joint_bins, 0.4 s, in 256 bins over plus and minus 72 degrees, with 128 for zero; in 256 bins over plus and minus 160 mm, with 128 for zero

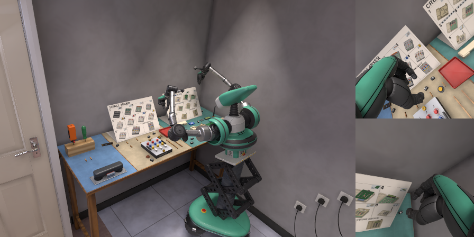R joints 129 25 -86 50 70 -95 50, 672 -238 345, 2 1 -100, 87 -49 1, 11, tips 15 29 125, 15 65 126, 6 43 74, -10 40 66, -22 39 59. L joints 128 78 -78 107 94 -91 22, 470 334 292, 0 0 -100, -99 17 0, 20, tips 15 -22 125, 16 -72 125, 7 -44 74, -10 -40 66, -21 -39 60. Torso joints 191. Base. Camera -818 1413 1065, 65 -61 -45, -65 -75 8

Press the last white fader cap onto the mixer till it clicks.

done
